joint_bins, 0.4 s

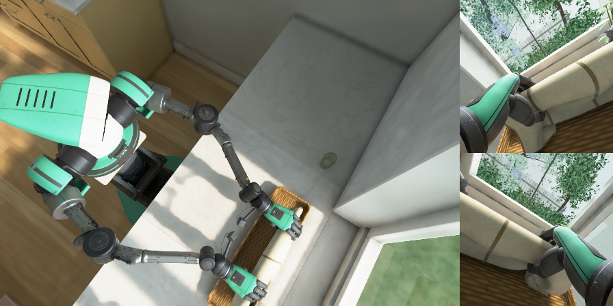R joints 104 17 -107 51 -131 33 -109, 814 -105 1000, 46 8 -88, 89 -6 46, 40, tips 14 21 124, 22 75 125, 4 75 125, -13 77 122, -27 71 109. L joints 92 16 -80 49 36 -39 57, 817 97 1002, 47 -10 -88, -88 -4 -47, 43, tips 13 -18 124, 21 -76 125, 4 -75 125, -12 -79 122, -28 -71 109. Torso joints 228. Base. Camera 715 -87 2082, -21 29 -93, 83 55 -2

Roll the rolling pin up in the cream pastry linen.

123 130 131 129 179 143 83 65 128 128 128 128 128 128 128 128 128 128 128 128 128 128 128 126 131 124 131 170 108 100 74 128 128 128 128 128 128 129 129 128 128 128 128 128 128 128 128 128 128 128
